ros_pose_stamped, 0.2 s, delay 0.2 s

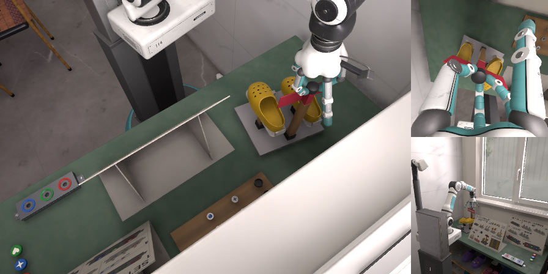R 652 74 291, 7 8 -99, -78 -62 -10, 22, tips 0 -21 146, 99 -32 141, 11 15 145, -11 15 145, -89 -29 145. Camera 800 -388 867, -36 28 -89, 68 73 -5
pose: {position: {x: 0.6521, y: 0.0740, z: 0.2909}, orientation: {x: -0.899, y: 0.434, z: -0.012, w: 0.052}}
gripper: {position: 0.0223}
thumb: {thumb_x: 0.0000, thumb_y: -0.0206, thumb_z: 0.1455}
index: {index_x: 0.0987, index_y: -0.0321, index_z: 0.1408}
middle: {middle_x: 0.0106, middle_y: 0.0146, middle_z: 0.1454}
ring: {ring_x: -0.0111, ring_y: 0.0153, ring_z: 0.1453}
little: {little_x: -0.0893, little_y: -0.0288, little_z: 0.1453}

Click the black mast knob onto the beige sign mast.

pose: {position: {x: 0.6518, y: 0.0748, z: 0.2867}, orientation: {x: -0.899, y: 0.434, z: -0.014, w: 0.054}}
gripper: {position: 0.0081}
thumb: {thumb_x: 0.0000, thumb_y: -0.0137, thumb_z: 0.1425}
index: {index_x: 0.0997, index_y: -0.0322, index_z: 0.1408}
middle: {middle_x: 0.0069, middle_y: 0.0094, middle_z: 0.1423}
ring: {ring_x: -0.0068, ring_y: 0.0093, ring_z: 0.1422}
little: {little_x: -0.0893, little_y: -0.0287, little_z: 0.1454}
